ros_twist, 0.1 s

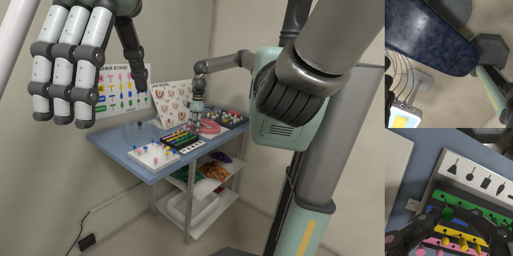R 380 -345 95, -2 11 -99, -7 99 11, 10, tips 0 -16 145, 23 82 143, 0 12 147, -23 82 143. L 319 459 458, 0 0 -100, 0 -100 0, 126, tips 0 76 145, 23 -74 147, 0 -74 147, -23 -74 147. Base. Camera 164 676 520, 21 -90 -39, -97 -25 7

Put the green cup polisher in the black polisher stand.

right_twist: {linear: {x: 0.005, y: -0.004, z: -0.011}, angular: {x: 0.03, y: 0.00, z: 0.03}}
right_gripper: {position: 0.000}
right_thumb: {thumb_x: 0.000, thumb_y: 0.000, thumb_z: 0.000}
right_index: {index_x: 0.000, index_y: 0.000, index_z: 0.000}
right_middle: {middle_x: 0.000, middle_y: 0.000, middle_z: 0.000}
right_ring: {ring_x: 0.000, ring_y: 0.000, ring_z: 0.000}
left_twist: {linear: {x: 0.000, y: 0.000, z: 0.000}, angular: {x: 0.00, y: 0.00, z: 0.00}}
left_gripper: {position: 0.126}
left_thumb: {thumb_x: 0.000, thumb_y: 0.000, thumb_z: 0.000}
left_index: {index_x: 0.000, index_y: 0.000, index_z: 0.000}
left_middle: {middle_x: 0.000, middle_y: 0.000, middle_z: 0.000}
left_ring: {ring_x: 0.000, ring_y: 0.000, ring_z: 0.000}
cmd_vel: {linear: {x: 0.000, y: 0.000}, angular: {z: 0.00}}
